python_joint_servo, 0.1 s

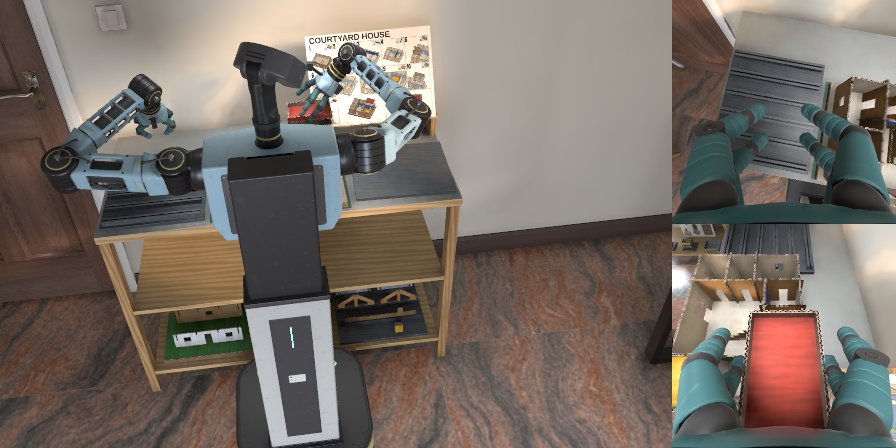R joints 73 41 -59 78 -70 81 -147, 558 -114 225, 1 70 -71, 100 0 1, 112, tips 19 -64 131, 19 64 131, -19 53 134, -19 -53 134. L joints 109 88 -90 132 -103 84 -36, 450 338 261, 52 9 -85, 18 -98 0, 35, tips 19 26 131, 19 -26 131, -19 -26 131, -19 26 131. Torso joints 672. Base. Camera -1292 -37 1307, 76 -6 -65, -12 -99 -4
right.servo_j([1.271, 0.713, -1.027, 1.357, -1.226, 1.413, -2.560])
right.gripper.move(0.112)
right.move_thumb(0.019, -0.064, 0.131)
right.move_index(0.019, 0.064, 0.131)
right.move_middle(-0.019, 0.053, 0.134)
right.move_ring(-0.019, -0.053, 0.134)
left.servo_j([1.903, 1.533, -1.577, 2.304, -1.796, 1.474, -0.629])
left.gripper.move(0.035)
left.move_thumb(0.019, 0.026, 0.131)
left.move_index(0.019, -0.026, 0.131)
left.move_middle(-0.019, -0.026, 0.131)
left.move_ring(-0.019, 0.026, 0.131)
torso.move(0.672)
base.move(0.000, 0.000, 0.000)

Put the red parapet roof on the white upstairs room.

right.servo_j([1.266, 0.713, -1.024, 1.352, -1.214, 1.418, -2.559])
right.gripper.move(0.111)
right.move_index(0.019, 0.063, 0.132)
right.move_middle(-0.019, 0.045, 0.135)
right.move_ring(-0.019, -0.045, 0.135)
left.gripper.move(0.036)
